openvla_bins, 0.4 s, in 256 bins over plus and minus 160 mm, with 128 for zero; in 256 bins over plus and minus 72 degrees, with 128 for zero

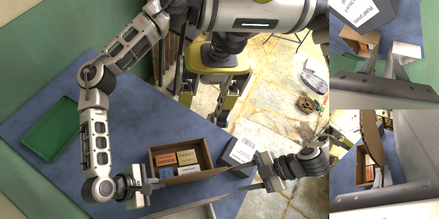R -14 230 599, 67 20 71, 18 89 -42, 2. L 245 225 630, -72 41 56, 18 89 -42, 51. Base. Camera 802, 3 -44 -90

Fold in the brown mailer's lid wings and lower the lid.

128 128 128 128 128 128 0 113 114 129 128 128 128 161 128 128 128
